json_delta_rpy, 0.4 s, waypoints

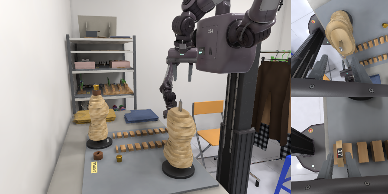R 223 -150 103, 2 49 -87, 100 -5 -1, 24. L 349 162 468, -13 -20 -97, 84 -55 0, 49. Base. Camera 736 898 580, -28 -93 -23, -96 29 0

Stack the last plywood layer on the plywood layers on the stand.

{"right": {"position": {"x": 0.6, "y": 1.4, "z": -36.1}, "rotation": {"roll": 0.0, "pitch": -0.1, "yaw": 0.0}}, "left": {"position": {"x": 0.1, "y": -0.1, "z": 0.0}}}
